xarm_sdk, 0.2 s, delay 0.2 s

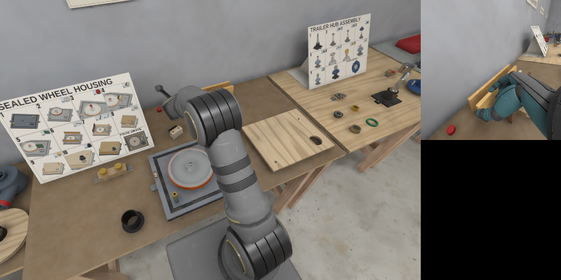R 677 -27 933, 74 22 -63, 29 -96 0, 28, tips 13 11 105, 13 67 105, 5 36 63. Base. Camera 9 127 1483, 57 -26 -78, -41 -91 0
arm.set_servo_cartesian([677.0, -26.5, 933.3, 179.9, -51.0, 16.9])
arm.set_gripper_position(295)
arm.move_thumb(12.6, 11.3, 104.5)
arm.move_index(12.8, 67.3, 105.1)
arm.move_middle(5.0, 36.4, 62.6)
base.move(0.0, 0.0, 0.0)

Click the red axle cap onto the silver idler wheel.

arm.set_servo_cartesian([734.0, -7.6, 956.3, 179.9, -51.2, 32.9])
arm.set_gripper_position(296)
arm.move_thumb(13.0, 11.1, 104.7)
arm.move_index(12.7, 67.2, 105.0)
arm.move_middle(5.0, 36.4, 62.0)
